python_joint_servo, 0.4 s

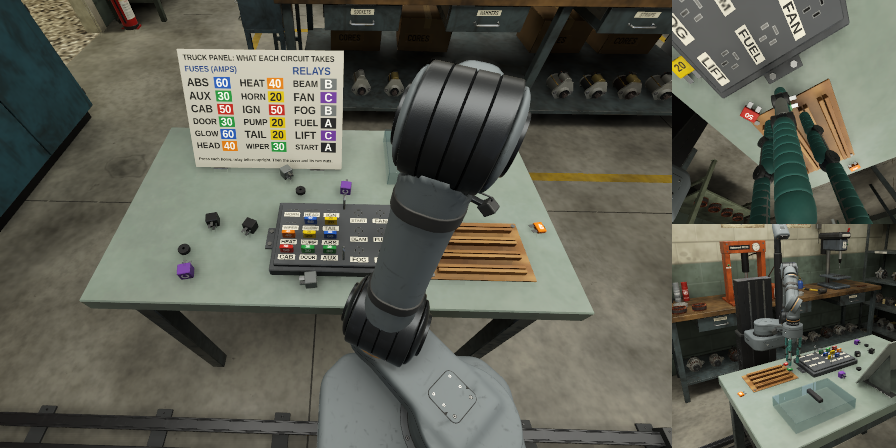R joints -42 66 5 127 -18 55 -140, 415 -16 57, 1 -5 -100, 97 24 -1, 46. Torso joints 621. Base. Head 2 54. Camera 13 171 646, 59 2 -81, 3 -100 0
arm.servo_j([-0.727, 1.149, 0.092, 2.208, -0.311, 0.953, -2.451])
arm.gripper.move(0.046)
torso.move(0.621)
base.move(0.000, 0.000, 0.000)
head.move(0.030, 0.937)

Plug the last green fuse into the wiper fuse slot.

arm.servo_j([-0.729, 1.154, 0.095, 2.218, -0.309, 0.933, -2.445])
head.move(0.028, 0.936)
